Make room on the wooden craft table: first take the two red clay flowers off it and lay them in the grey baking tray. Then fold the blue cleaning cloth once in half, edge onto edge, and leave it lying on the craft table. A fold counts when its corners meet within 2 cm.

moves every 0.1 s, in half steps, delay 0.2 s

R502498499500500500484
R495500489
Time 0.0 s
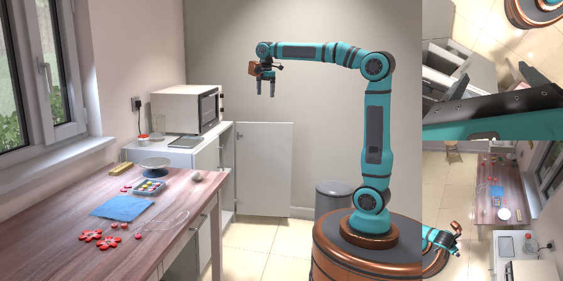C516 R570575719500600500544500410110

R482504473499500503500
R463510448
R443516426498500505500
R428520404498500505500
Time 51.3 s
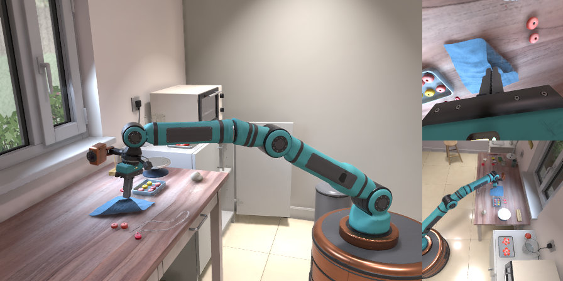C516 R418640552482598490465484408002

R519496568478500498500
R533498558478500498500
R546502548478500498500
R556512526480500500500
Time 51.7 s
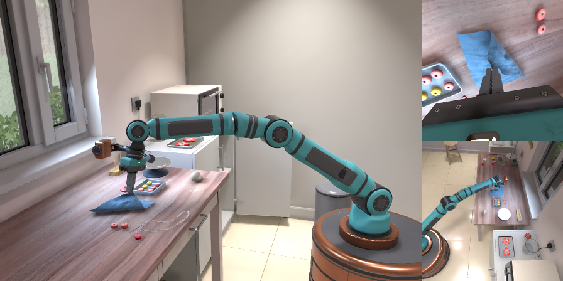C516 R419640563483596478465474410002

R561520507482500499500
R562528492485500500500
R557532485488500498500
R550534484
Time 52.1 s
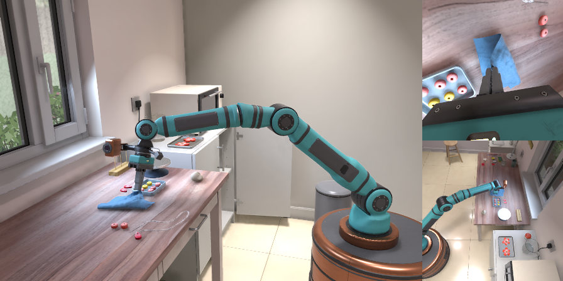C516 R426642568484593468465464414002

R540532486496500500500
R531530487
R523524488
hold
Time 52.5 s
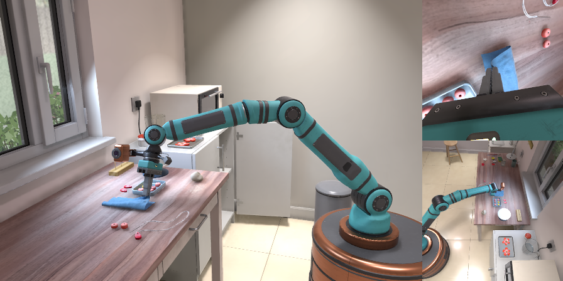C516 R434647566484592463465460415002

R509506496
hold
hold
hold
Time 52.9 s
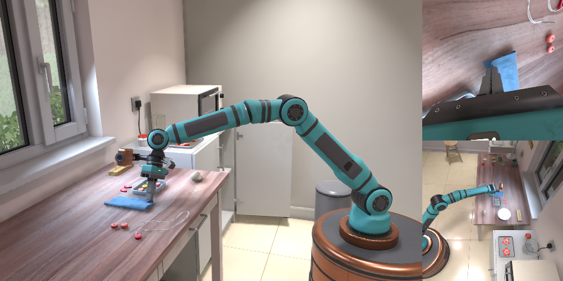C516 R436650565484591462465459416002

hold
hold
R501496497
hold
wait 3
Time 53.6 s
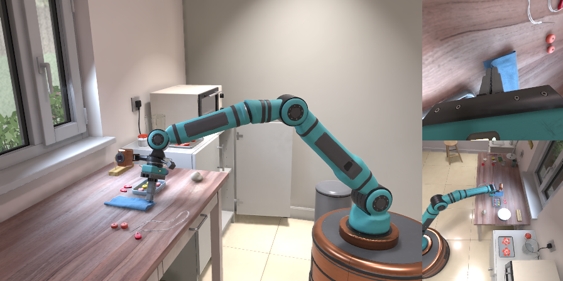C516 R436651565484591463465459416002

R502488499500500500540
R503478501500500500540
R503464503500500500540
R503452503502500499533
R502442499507500501500
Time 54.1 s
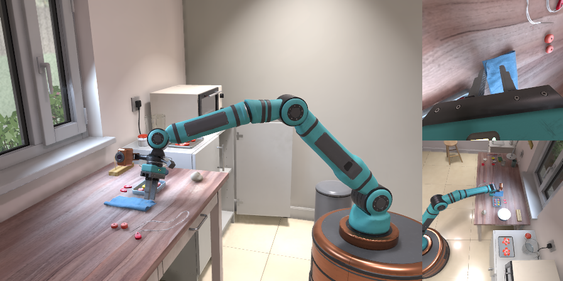C516 R436649565484591463465459416041

R498434496515502500500
R491434489526502500500
R487438484535504501500
R479446476543504499500
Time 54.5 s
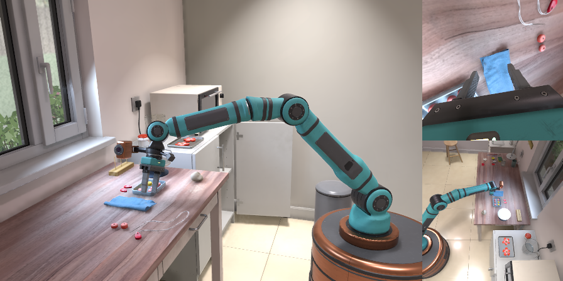C516 R436641565484593466465463414064

R477452471546504501500
R476452469546504501500
R475458467541504500500
R479462470533502501500
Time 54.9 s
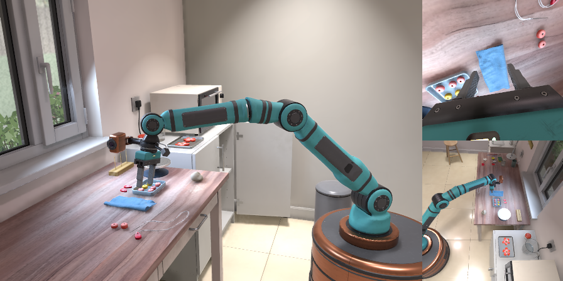C516 R433633562484598487463482409064

R482468473524502501500
R490478482515502500500
R495486489
hold
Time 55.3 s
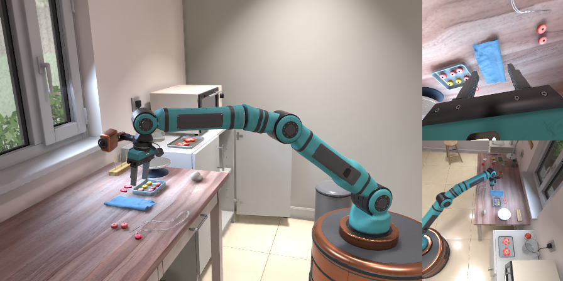C516 R429628557484599504462498408064

R502496499
hold
hold
hold
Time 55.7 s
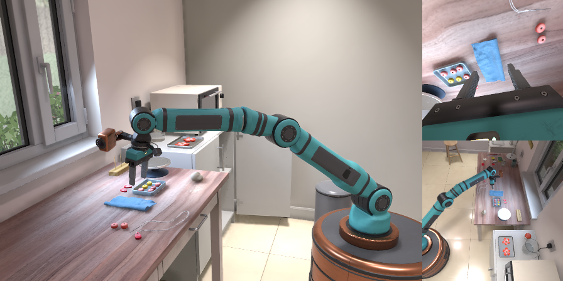C516 R429627556484598507461500408064

hold
hold
hold
hold
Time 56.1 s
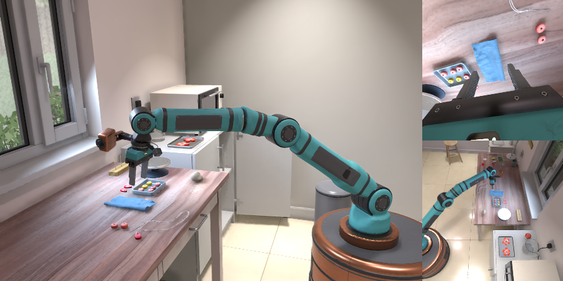C516 R429627556484598507461500408064

hold
hold
hold
hold
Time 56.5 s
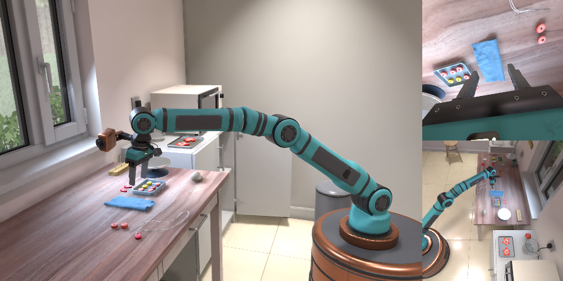C516 R429627556484598507461500408064

done
